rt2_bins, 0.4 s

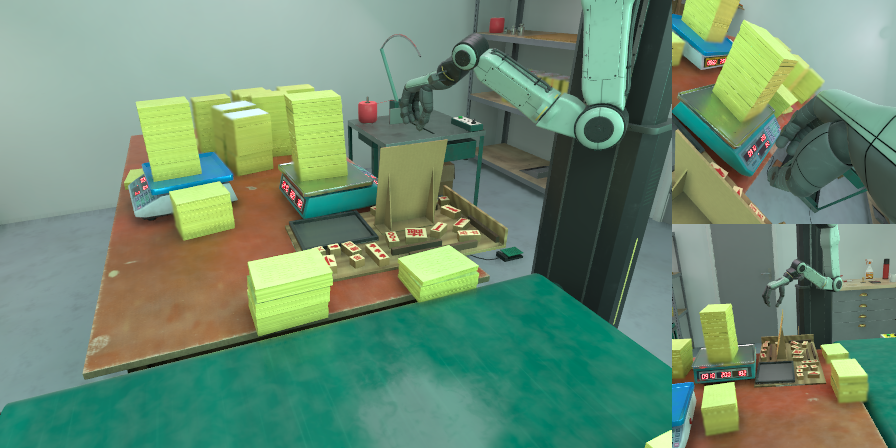R 199 -388 1100, 0 -22 -98, 1 -98 22, 30, tips 19 32 149, 27 80 150, 5 81 150, -16 82 146. Base. Camera 1106 619 1439, -47 -76 -44, -84 55 -4

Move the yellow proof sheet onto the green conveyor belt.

0 154 158 133 130 127 103 189 128 128 128 128 128 128 128 128 128 128 128 128 128 128 128
